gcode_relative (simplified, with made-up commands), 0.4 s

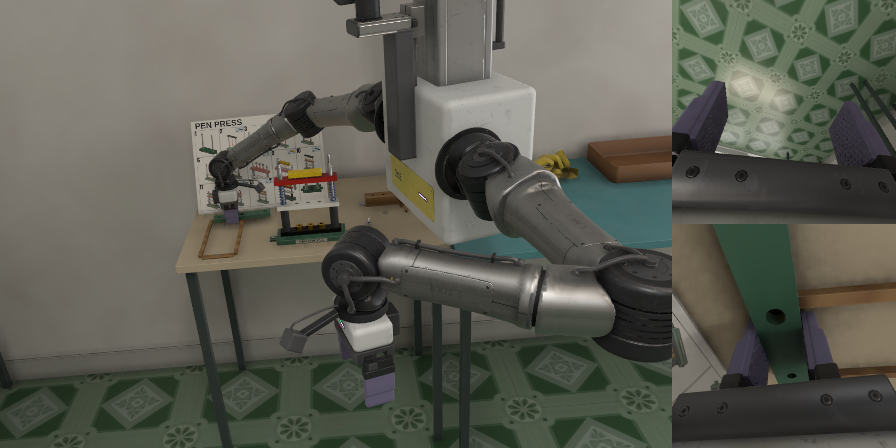R 379 -747 776, 0 0 -100, 18 98 0, 32. L 340 420 1049, 0 0 -100, 0 -100 0, 94. Base. Camera 545 1091 1628, -23 -86 -45, -95 30 -8

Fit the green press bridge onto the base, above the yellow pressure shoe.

T1 G91 G1 X-9.0 Y10.5 Z49.2 A0.1 B0.0 C-0.4 S0.0
